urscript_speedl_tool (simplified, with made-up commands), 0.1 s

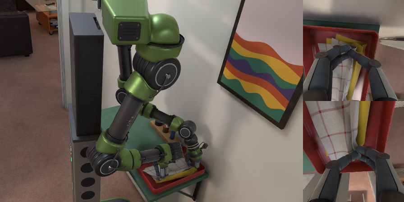R 168 1065 948, 0 100 0, 52 0 -86, 0, tips 0 3 142, 12 15 146, -12 18 144. L 352 1067 1032, 15 97 21, 51 11 -85, 0, tips 0 -4 142, 12 -17 144, -12 -17 146. Base. Camera 1929, 7 56 83, 99 -13 0

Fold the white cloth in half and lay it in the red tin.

right: speedl(in_tool([0.000, 0.000, 0.000, 0.00, 0.00, 0.00]), a=5)
right: rq_move(255)
right: set_thumb([0.000, 0.000, 0.000])
right: set_index([0.000, 0.000, 0.000])
right: set_middle([0.000, 0.000, 0.000])
left: speedl(in_tool([0.003, 0.011, 0.004, 0.00, 0.00, 0.00]), a=5)
left: rq_move(255)
left: set_thumb([0.000, 0.000, 0.000])
left: set_index([0.000, 0.000, 0.000])
left: set_middle([0.000, 0.000, 0.000])
set_base([0.000, 0.000, 0.00])
